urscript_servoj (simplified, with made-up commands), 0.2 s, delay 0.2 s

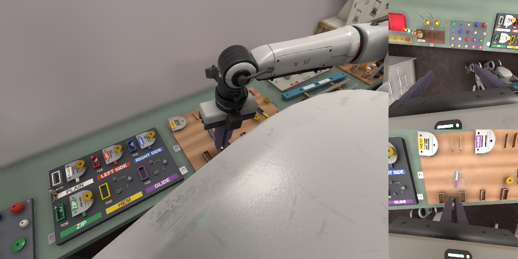R joints 72 81 -87 135 -103 82 79, 300 -315 47, 0 0 -100, -41 -91 0, 8. L joints -1 120 14 105 122 -94 20, 357 420 304, 0 0 -100, 0 -100 0, 128. Torso joints 359. Base. Head -42 52. Camera 126 -51 510, 46 -41 -79, -67 -74 0
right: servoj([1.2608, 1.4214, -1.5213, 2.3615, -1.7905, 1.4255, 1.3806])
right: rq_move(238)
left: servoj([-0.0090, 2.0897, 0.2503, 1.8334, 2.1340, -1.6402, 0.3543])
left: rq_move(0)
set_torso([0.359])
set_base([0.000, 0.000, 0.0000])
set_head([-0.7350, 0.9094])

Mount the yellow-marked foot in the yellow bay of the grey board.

right: servoj([1.4015, 1.1360, -1.5108, 2.2998, -1.6629, 1.5481, 1.5387])
right: rq_move(243)
set_base([0.000, 0.000, 0.0003])
